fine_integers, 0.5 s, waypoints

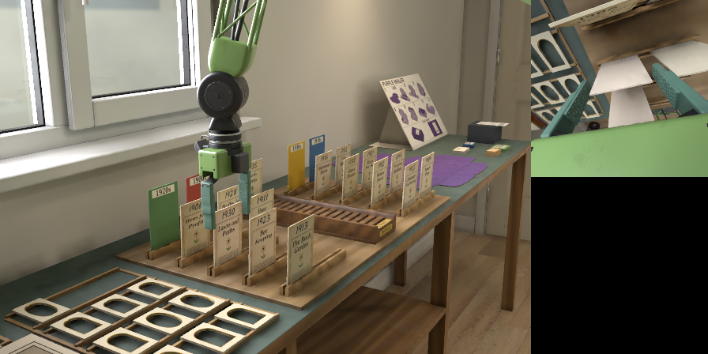R 795 154 122, 0 0 -100, -25 -97 0, 104. Camera 326 1229 489, 33 -91 -24, -94 -34 -2
79508,15418,12198,31153,-3911,-14,10400

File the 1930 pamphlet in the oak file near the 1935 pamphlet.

79572,15364,11789,31180,-3921,-16,10400
